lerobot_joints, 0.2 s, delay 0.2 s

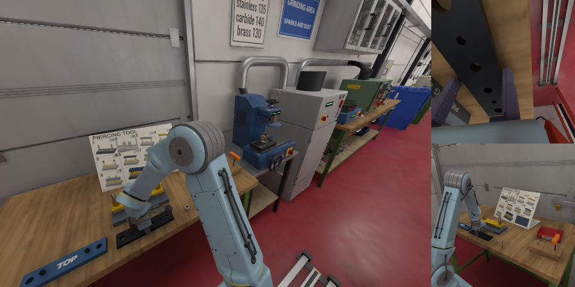R joints 0 24 30 121 -31 45 -58, 439 170 18, 1 0 -100, -100 1 -1, 63. Torso joints 450. Base. Camera 16 134 585, 73 -49 -48, -56 -83 0
{"j1.pos": -0.5, "j2.pos": 24.2, "j3.pos": 29.5, "j4.pos": 120.9, "j5.pos": -30.5, "j6.pos": 45.1, "j7.pos": -58.3, "grip.pos": 87, "t1.pos": 450.1, "forward.pos": 0.0, "left.pos": 0.0, "turn_left.pos": 0.0}

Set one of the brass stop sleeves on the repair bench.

{"j1.pos": 4.2, "j2.pos": 18.3, "j3.pos": 32.6, "j4.pos": 114.2, "j5.pos": -28.4, "j6.pos": 58.9, "j7.pos": -69.9, "grip.pos": 55, "t1.pos": 450.1, "forward.pos": 0.0, "left.pos": 0.0, "turn_left.pos": 0.0}
